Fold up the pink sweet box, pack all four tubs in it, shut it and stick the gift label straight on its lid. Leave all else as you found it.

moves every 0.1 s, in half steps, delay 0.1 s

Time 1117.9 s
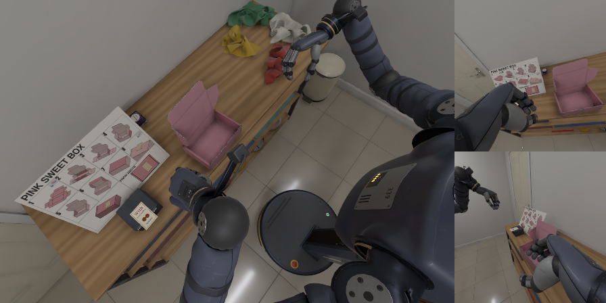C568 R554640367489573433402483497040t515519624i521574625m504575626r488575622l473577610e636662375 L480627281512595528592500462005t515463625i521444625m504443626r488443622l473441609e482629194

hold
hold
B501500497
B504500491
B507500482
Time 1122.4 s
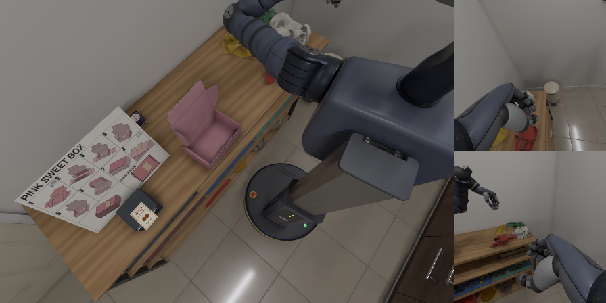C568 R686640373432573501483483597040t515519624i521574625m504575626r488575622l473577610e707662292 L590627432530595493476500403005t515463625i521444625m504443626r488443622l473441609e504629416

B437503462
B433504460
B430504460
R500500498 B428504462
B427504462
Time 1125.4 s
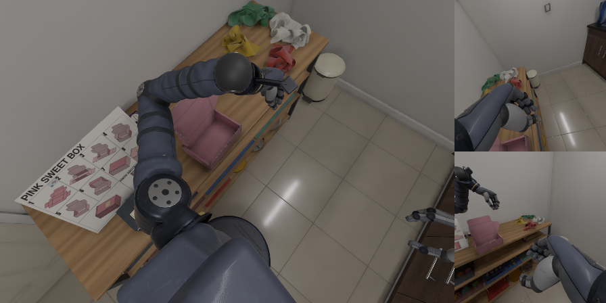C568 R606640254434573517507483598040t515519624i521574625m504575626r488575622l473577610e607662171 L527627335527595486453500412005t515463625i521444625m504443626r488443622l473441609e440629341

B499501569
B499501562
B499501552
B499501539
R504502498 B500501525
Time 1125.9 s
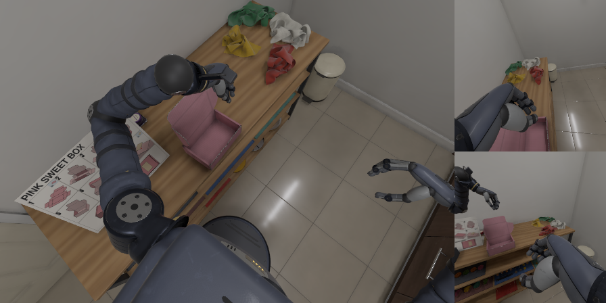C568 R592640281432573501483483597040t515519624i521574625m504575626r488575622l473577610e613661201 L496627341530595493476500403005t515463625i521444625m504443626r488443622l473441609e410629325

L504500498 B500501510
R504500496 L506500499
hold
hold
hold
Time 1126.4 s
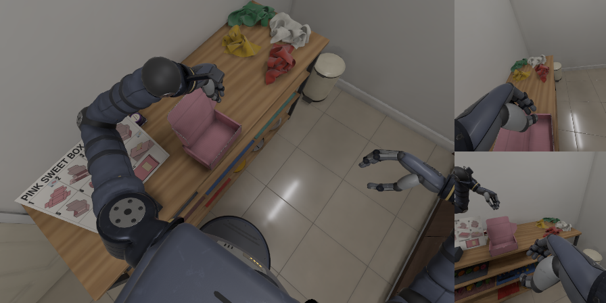C568 R590640285432573498478483596040t515519624i521574625m504575626r488575622l473577610e613662206 L491627341530595494480500402005t515463625i521444625m504443626r488443622l473441609e406629322

R498500502 L498500500
hold
hold
hold
L500500500 B500500500
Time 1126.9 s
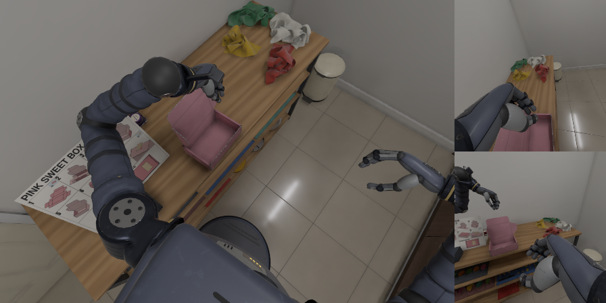C568 R589640285432573498478483596040t515519624i521574625m504575626r488575622l473577610e613662206 L491627341530595494480500402005t515463625i521444625m504443626r488443622l473441609e406629322

L500500504
L499502512498498502500e500494502
L500506520496496504500e498486502
L499508530497492506500e500482504
L498508538495490507500e498482504
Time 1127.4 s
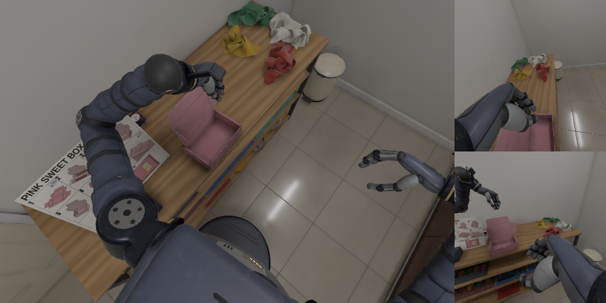C568 R589640285432573498478483596040t515519624i521574625m504575626r488575622l473577610e613662206 L491628343529596493481499402005t515463625i521444625m504443626r488443622l473441609e406628322

L493510545495488509500e500476504
L487514554495486511500e496472502
L480518562495484513500e498466502
L473520569495480513500e494466501
L463520574495476515500e494468501
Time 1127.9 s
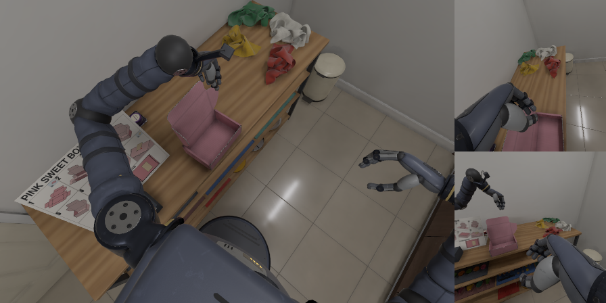C568 R589640285432573498479483596040t515519624i521574625m504575626r488575622l473577610e613661206 L488631356521597491493492401005t515463625i521444625m504443626r488443622l473441609e406621323

L450522580495474515500e494464499
Re500498496 L438522583496472517500e492464497
Re500498498 L426520580498470516500e491464495
L413518577500470516500e489466491
L403516574500468516500e487468489
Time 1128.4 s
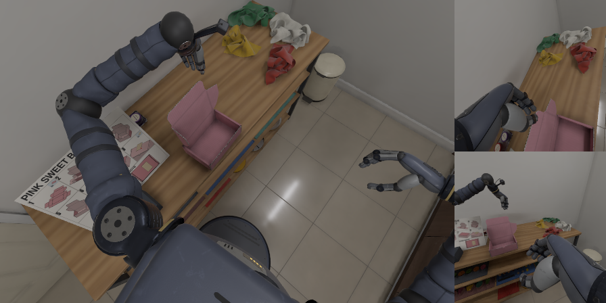C568 R589640285432573498479483596040t515519624i521574625m504575626r488575622l473577610e613661206 L473637377509599490519488403005t515463625i521444625m504443626r488443622l473441609e404611323

L394514569500466516500e489468489
L390510562502468516500e487472487
L387506552503470514500e487478489
L388504542503470514500e484478486
L391502533501472512500e487484487
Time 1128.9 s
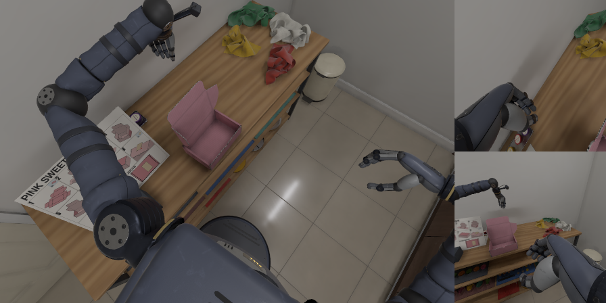C568 R589640285432573498479483596040t515519624i521574625m504575626r488575622l473577610e613661206 L445640395498600491548492412005t515463625i521444625m504443626r488443622l473441609e401604320

L402500524501476510500e489486489
L415500517501480510500e491486491
L429498511503484508500e491492493
L444498508503488506500e493494495
L462498504500490504500
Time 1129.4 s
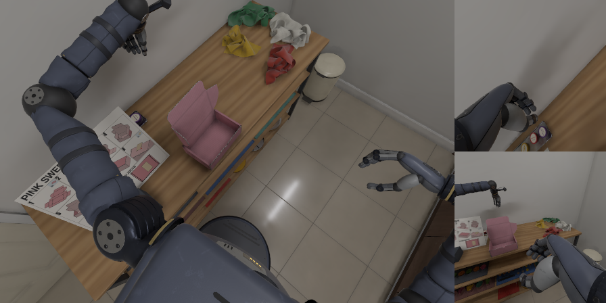C568 R589640285432573498479483596040t515519624i521574625m504575626r488575622l473577610e613661206 L419641401492599490565498424005t515463625i521444625m504443626r488443622l473441609e398600317

L482498502
hold
L500500500500500502500
hold
hold
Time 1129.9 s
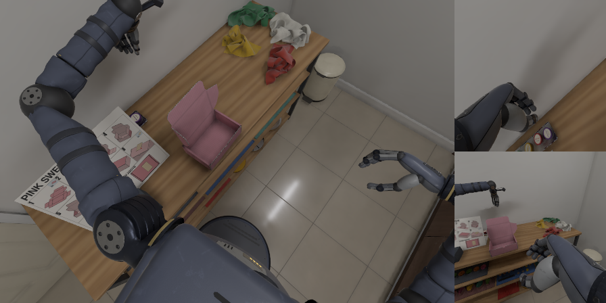C568 R589640285432573498478483596040t515519624i521574625m504575626r488575622l473577610e613662206 L414640402490599490569500427005t515463625i521444625m504443626r488443622l473441609e398599317

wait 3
L500500502
hold
L500500500
hold
L498502498t500502500i500498500m500498500r500498500l500498500
L485528487498494504500t500510500i500489500m500490500r500490500l500491500
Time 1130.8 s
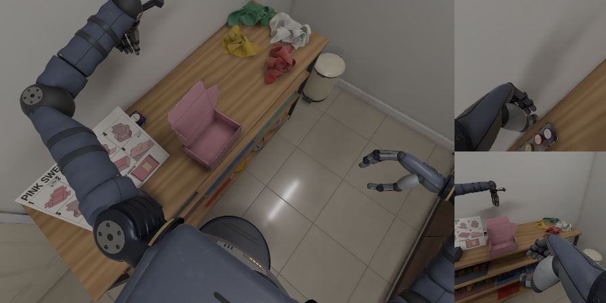C568 R589640285432573498479483596040t515519624i521574625m504575626r488575622l473577610e613662206 L414641402490599490569500427005t515463625i521444625m504443626r488443622l473441609e398599317

L467560475493486509500t500518500i500481500m500482500r500481500l500484501
L457578468489480511500t500524500i500476500m500479500r500477500l500477501
L454582466489478511500t500526499i500474500m500477500r500474500l498477500
L454582466491480511500m500481500l501484499
L456580466491480513500e496514496
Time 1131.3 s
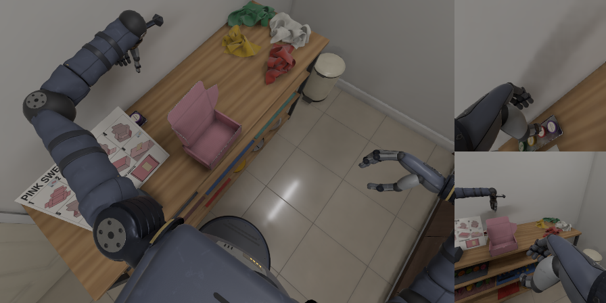C568 R589640285432573498479483596040t515519624i521574625m504575626r488575622l473577610e613662206 L406655395484597482578501437052t515487625i521419626m504421626r488419622l472417610e395604316

L458580466489480513500t500504500l501495498e502512502
L456580466489480511500e507518509
L454582466489480511500e507522507
L456582466491480511500e511522511
L459584470491482511500e514530515
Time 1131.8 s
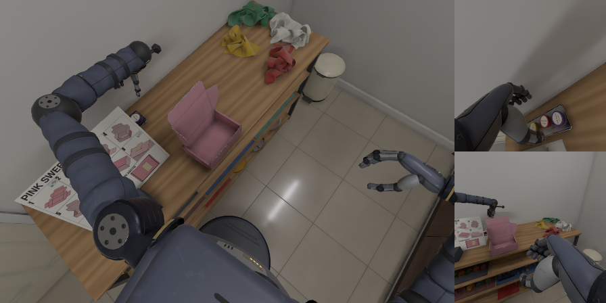C568 R589640285432573498479483596040t515519624i521574625m504575626r488575622l473577610e613661206 L394677386478593470588505452074t515498624i521409625m504409626r488409622l472407608e396609316

L463586472491484511500
L474590479495488509500
L485590489498492504500
L493564495
L498526498
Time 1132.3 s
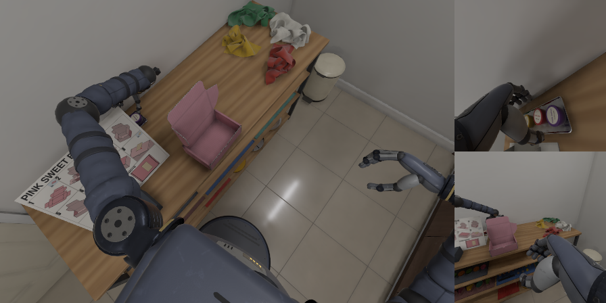C568 R589640285432573498479483596040t515519624i521574625m504575626r488575622l473577610e613662206 L385701379476589461593509463074t515498624i521409625m504409626r488409622l472406607e402618321

hold
hold
hold
hold
L500532500498496496500
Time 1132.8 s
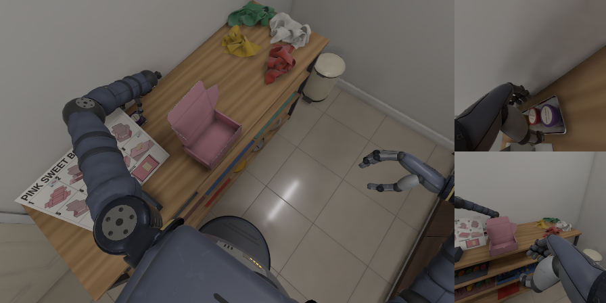C568 R589640285432573498478483596040t515519624i521574625m504575626r488575622l473577610e613662206 L385704379476589461593509464074t515497624i521409625m504409626r488409622l472406607e403620322

L500562498497492492500
L500564498497494492500
L500548500
L500526498
hold
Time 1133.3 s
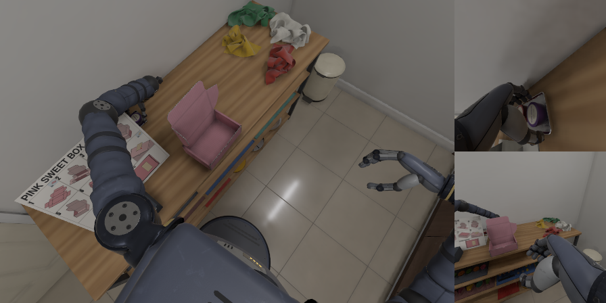C568 R589640286432573498479483596040t515519624i521574625m504575626r488575622l473577610e613662206 L385716379481589459594504467074t515497624i521409625m504409626r488409622l472406607e409627324

hold
hold
Lt500495500i500504500m500504500r500504500l500508502
Lt500488500i500512500m500512500r500512500l500517502
L500500500t500488500i500512500
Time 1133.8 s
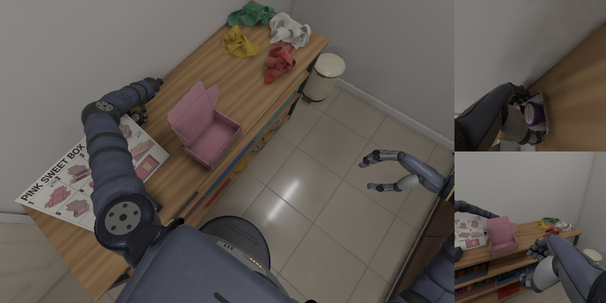C568 R589640285432573498479483596040t515519624i521574625m504575626r488575622l473577610e613662206 L385717378481589459594504467073t515497624i521410625m504409626r488409622l472408608e409628324

L500500500t500489500i500512500m500512500r500512500l500505500
Lt500499500i500501500m500501500r500505500l500500499
Lt500494499i500502499m500501499r500505500l500501500
Lt500488499i500504500m500502499
Lt501486498i500506499m500504499
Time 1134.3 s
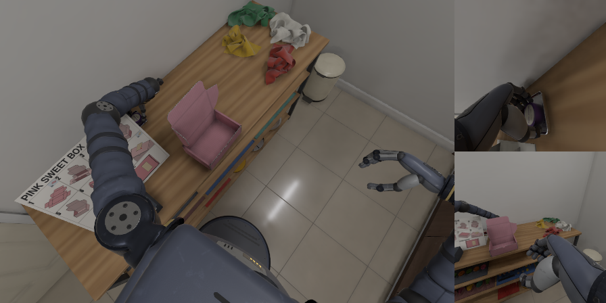C568 R589640285432573498479483596040t515519624i521574625m504575626r488575622l473577610e613662206 L385717379481589459594504467050t515486624i521421625m504420626r488423622l473421609e409628324

Lt501487498i500509499m500507499l500501500
L500500500t501487498i500510499r500503500l500503500
L500496500m500508499
L500470500t500487498i499509499
L500440500m501506499
